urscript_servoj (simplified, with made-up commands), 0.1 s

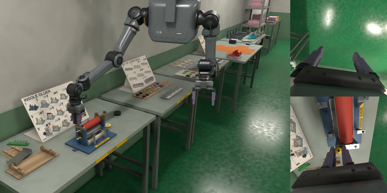R joints 33 12 15 42 -7 -77 -1, 572 -436 157, -1 0 -100, 20 98 -1, 23. L joints -11 6 0 126 1 -95 -1, 417 279 327, 34 8 -94, 2 100 9, 94. Torso joints 712. Base. Camera 1787 349 908, -89 -26 -38, -29 96 2
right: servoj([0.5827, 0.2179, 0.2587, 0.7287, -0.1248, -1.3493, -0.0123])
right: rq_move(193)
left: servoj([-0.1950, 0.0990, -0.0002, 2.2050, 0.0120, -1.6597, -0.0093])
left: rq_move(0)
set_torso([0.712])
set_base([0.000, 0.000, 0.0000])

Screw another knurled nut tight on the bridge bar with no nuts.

right: servoj([0.5904, 0.1794, 0.2930, 0.7316, 0.0880, -1.3434, 0.2141])
right: rq_move(228)
